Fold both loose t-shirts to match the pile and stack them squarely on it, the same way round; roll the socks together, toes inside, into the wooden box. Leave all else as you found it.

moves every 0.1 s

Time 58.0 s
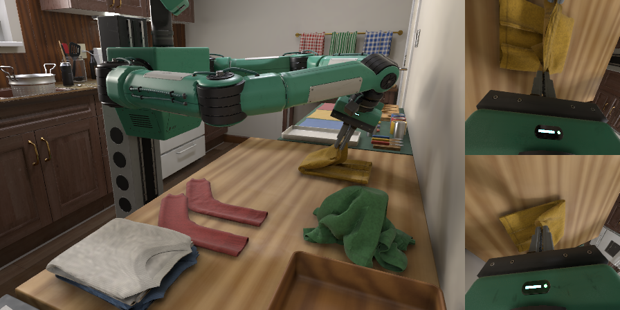C518 R570564461478592533414466538004e492525420 L584565488461592496417466544003e566517576

hold
hold
hold
R502502499 L502502499
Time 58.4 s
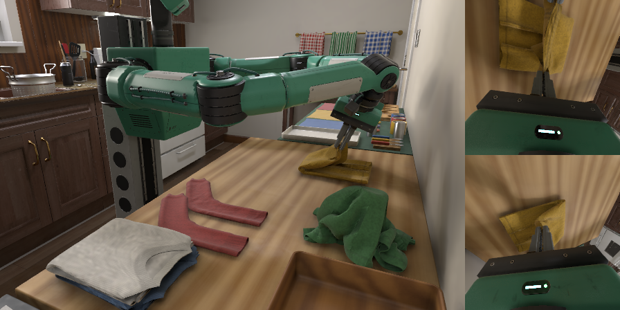C518 R570564461478592533414466538004e492525420 L584565488461592496417466544003e566517576

R505505497501499501500 L505505497501500500500
R506507496 L506507497501500501500
R507508496500500501500 L507508497
R507509496500500501500 L507509496501500501500
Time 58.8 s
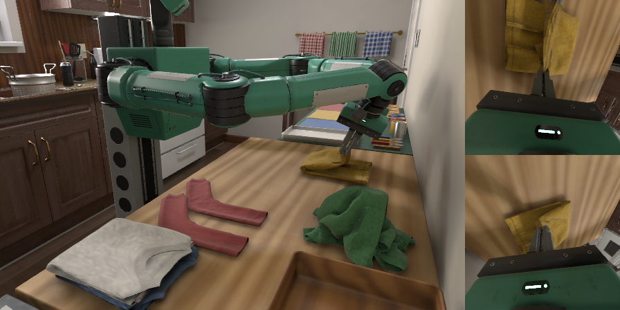C518 R574568459476591534414464537004e494526423 L588568486459591497417465544003e565519571

R507510497500500501500 L508510496501500501500
R507510496500500501500 L508511497501500501500
R506510496501500502500 L507511498501500501500
R506511497 L506510497500500501500
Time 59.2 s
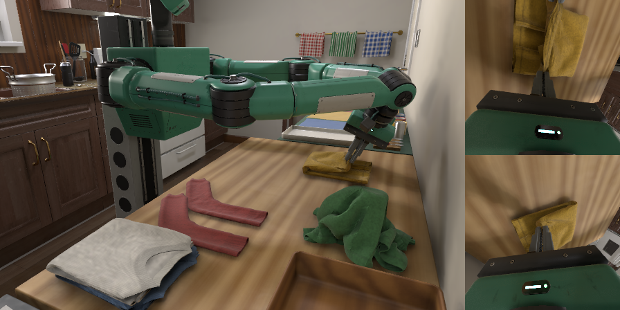C518 R577573457475590535415462536004e498527428 L591573485458591498418462543003e563522565

R505511497500500501500 L505510498500500501500
R504509498500500501500 L504510498501500501500
R503508498 L503509499501500501500
R502508499500499501500 L502507499
